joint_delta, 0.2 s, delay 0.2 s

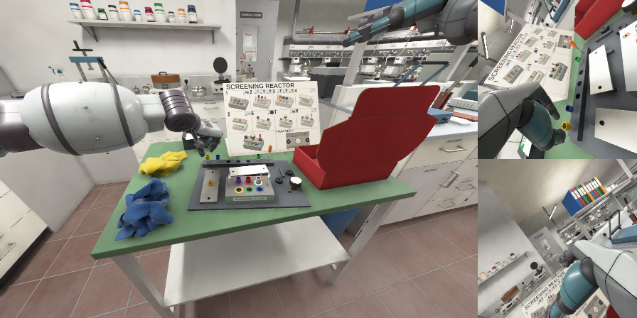R joints 80 60 8 134 -132 81 -77, 650 -363 452, 78 57 -26, 62 -75 24, 119, tips 21 -14 152, 30 130 154, 6 130 155. L joints 136 35 -98 103 61 -53 19, 848 3 83, 38 20 -90, -59 81 -7, 12, tips 21 -35 153, 23 -81 155, 9 -54 93. Torso joints 284. Camera 264 -17 405, 83 -16 -54, -19 -98 0

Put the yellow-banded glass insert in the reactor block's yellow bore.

R500500501500500500500500 L483500497502483504507501t500500500i500500500m500500500
